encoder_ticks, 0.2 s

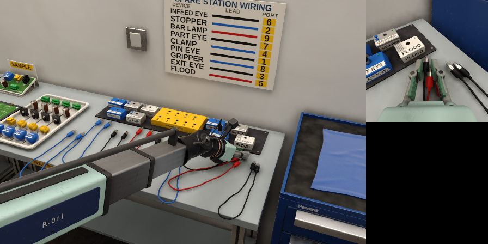R joints 14 75 125 125 -42 -22 -131, 885 -270 20, 74 -45 -50, -52 -86 0, 21. Torso joints 684. Base. Camera -130 -475 753, 79 33 -52, 39 -92 1
2209,2906,125,125,1566,1796,557,21,684,0,0,2048

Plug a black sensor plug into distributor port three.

2209,2905,125,125,1565,1797,558,36,684,0,0,2048
